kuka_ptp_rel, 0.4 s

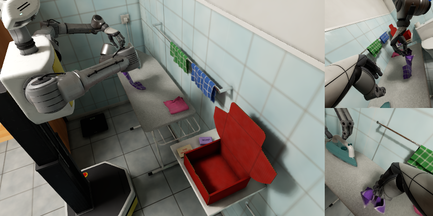R joints 92 -9 -98 84 43 -69 120, 487 371 201, -2 17 -99, 97 22 2, 0, tips 17 42 135, 24 54 136, 7 53 136, -11 51 131. L joints -8 83 -8 74 -32 62 86, 502 591 263, 22 -26 -94, -60 72 -34, 33, tips 15 -26 134, 25 -75 136, 7 -75 135, -11 -76 132. Torso joints 899. Base. Camera 283 -881 999, 24 67 -70, 92 -39 -6

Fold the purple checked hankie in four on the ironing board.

R: PTP_REL {A1 -3.14, A2 -1.36, A3 1.13, A4 2.04, A5 -2.22, A6 -4.42, A7 1.23}
L: PTP_REL {A1 -0.05, A2 0.16, A3 0.11, A4 0.11, A5 0.05, A6 0.00, A7 0.15}
L: GRIP(33.1)
SET_torso({t1 -1.7})
